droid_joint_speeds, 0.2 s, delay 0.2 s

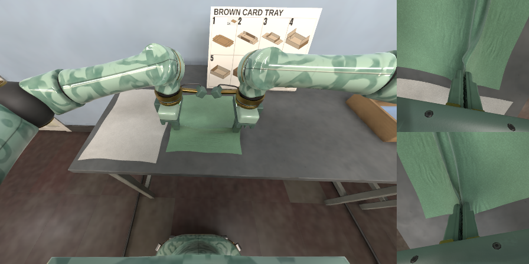R joints 114 36 -97 112 122 -101 20, 511 -129 39, 1 1 -100, 100 -5 1, 3. L joints 101 25 -81 104 124 -119 25, 521 75 40, 1 0 -100, -100 6 -1, 2. Torso joints 140. Base. Head 0 54. Camera 237 0 399, 58 0 -81, 0 -100 0

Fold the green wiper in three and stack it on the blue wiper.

[0.22, 0.02, 0.06, 0.01, 0.12, -0.09, 0.04, 1.00, 0.25, 0.01, 0.02, 0.04, 0.11, -0.05, 0.07, 1.00, 0.000, 0.000, 0.000, 0.00, 0.00, 0.00]
